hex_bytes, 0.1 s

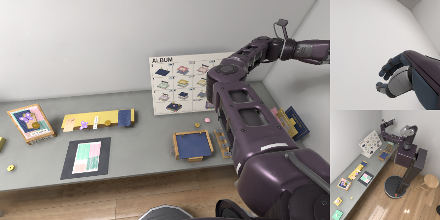R 502 270 419, 99 5 10, 11 -47 -88, 12, tips 13 28 103, 19 52 104, 5 52 104, -9 34 55, -18 33 49. Base. Camera 1575, 0 81 59, 100 0 0

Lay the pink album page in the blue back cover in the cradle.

7327A482E9018B27BBC56800800800800800800800800800800800800800800800800800800
